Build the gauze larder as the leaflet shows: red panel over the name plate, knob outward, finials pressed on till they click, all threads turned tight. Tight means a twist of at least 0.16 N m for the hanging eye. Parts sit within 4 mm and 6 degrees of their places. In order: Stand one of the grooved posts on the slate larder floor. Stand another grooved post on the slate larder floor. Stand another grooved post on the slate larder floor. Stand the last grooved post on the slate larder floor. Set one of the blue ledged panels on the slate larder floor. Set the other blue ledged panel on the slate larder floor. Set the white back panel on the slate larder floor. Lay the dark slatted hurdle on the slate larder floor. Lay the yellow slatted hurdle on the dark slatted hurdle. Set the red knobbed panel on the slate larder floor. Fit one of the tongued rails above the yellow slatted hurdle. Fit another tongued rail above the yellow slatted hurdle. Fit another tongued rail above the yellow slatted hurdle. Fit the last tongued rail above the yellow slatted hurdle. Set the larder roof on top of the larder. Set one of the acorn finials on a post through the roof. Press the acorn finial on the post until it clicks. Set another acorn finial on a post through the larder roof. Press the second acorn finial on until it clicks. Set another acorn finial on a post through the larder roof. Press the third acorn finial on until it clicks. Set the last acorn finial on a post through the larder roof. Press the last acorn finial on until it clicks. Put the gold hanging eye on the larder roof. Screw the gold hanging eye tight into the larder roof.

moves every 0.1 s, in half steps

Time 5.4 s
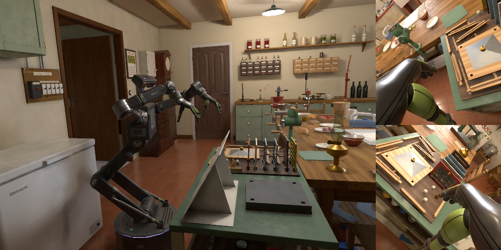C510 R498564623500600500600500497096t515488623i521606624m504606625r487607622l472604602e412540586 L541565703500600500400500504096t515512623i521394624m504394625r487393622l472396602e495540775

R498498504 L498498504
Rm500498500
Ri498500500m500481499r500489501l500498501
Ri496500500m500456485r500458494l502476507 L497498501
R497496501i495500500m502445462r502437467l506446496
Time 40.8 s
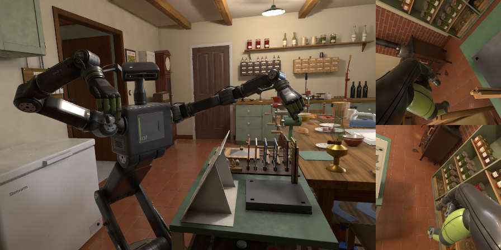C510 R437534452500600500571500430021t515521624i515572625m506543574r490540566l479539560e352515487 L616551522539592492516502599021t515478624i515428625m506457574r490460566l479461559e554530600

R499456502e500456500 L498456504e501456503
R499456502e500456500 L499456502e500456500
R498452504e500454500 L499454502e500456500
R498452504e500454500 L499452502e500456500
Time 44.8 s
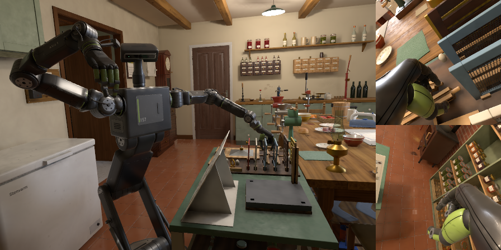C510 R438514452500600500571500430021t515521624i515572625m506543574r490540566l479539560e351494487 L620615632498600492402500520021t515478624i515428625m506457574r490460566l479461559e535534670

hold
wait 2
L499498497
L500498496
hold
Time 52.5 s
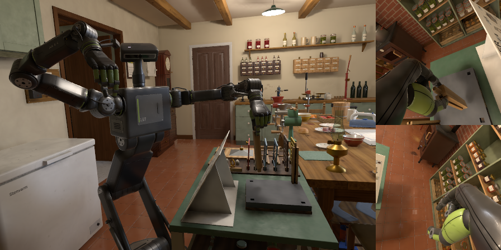C510 R437514452500600500571500430021t515521624i515572625m506543574r490540566l479539560e351494487 L570565515499600501497499600010t515471625i516437626m506456568r490459561l478460555e559527616

L456532391498528499500
L459528401497524496500
L465522413497522496500
L472518433498518499500
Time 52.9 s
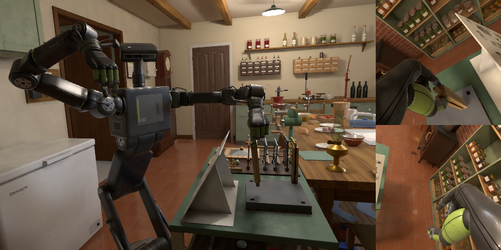C510 R437514452500600500571500430021t515521624i515572625m506543574r490540566l479539560e351494487 L562572494500600500515500599010t515471625i516437626m506456568r490459561l478460555e556531594

L479512450498514499500
L487508466498510499500e487498457
L492506477498506499500e489498474
L495502488498504499500t501495499
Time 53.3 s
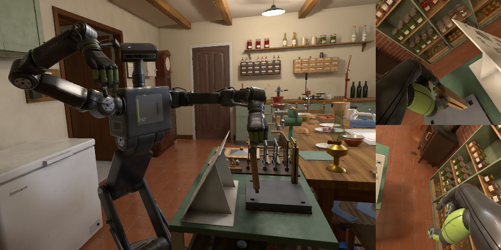C510 R437514452500600500571500430021t515521624i515572625m506543574r490540566l479539560e351494487 L559574487500600500522500598010t515471625i516437626m506456568r490459561l478460555e553531584

hold
L499498502
hold
hold
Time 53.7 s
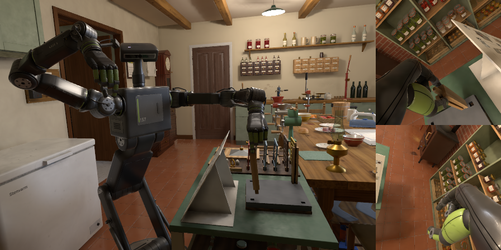C510 R437514452500600500571500430021t515521624i515572625m506543574r490540566l479539560e351494487 L559574486500600500523500597010t515471625i516437626m506456568r490459561l478460555e553532583

hold
hold
L501498507
hold
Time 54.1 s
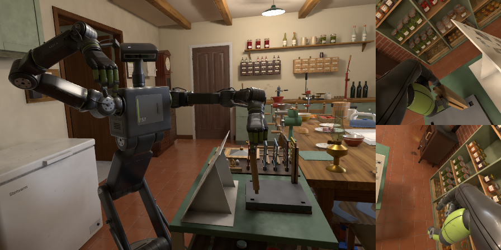C510 R437514452500600500571500430021t515521624i515572625m506543574r490540566l479539560e351494487 L559574486500600500523500597010t515471625i516437626m506456568r490459561l478460555e553532584

hold
hold
L500504504500498504500
L500510504500498509500
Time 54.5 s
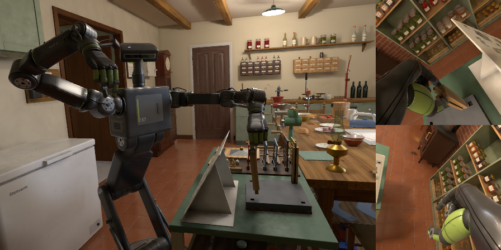C510 R437514452500600500571500430021t515521624i515572625m506543574r490540566l479539560e351494487 L559575487498600500522501598010t515471625i516437626m506456568r490459561l478460555e553532584

L501512503499498511500
L499510502500498509500
L499510502499498506500
L498510504
